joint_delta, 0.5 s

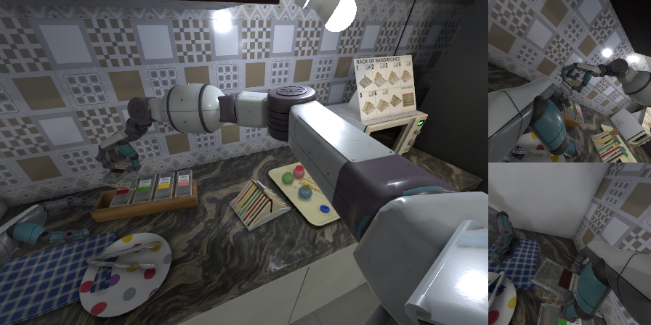R joints 103 29 -96 73 108 -46 -10, 846 -4 225, -8 14 -99, 65 76 6, 27, tips 23 26 134, 26 89 135, 9 56 79. L joints 35 40 -19 107 95 -50 34, 656 106 231, -19 -93 -31, -98 20 0, 83, tips 22 -7 153, 30 -110 155, 6 -110 155. Torso joints 545. Base. Head -34 35. Camera 132 -50 652, 68 -46 -57, -56 -83 0

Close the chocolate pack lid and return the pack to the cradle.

R470292561178564364201485t502522493i503479491m500500500 L500500500503498501503500t500500500i500500500m500500500 B500500500
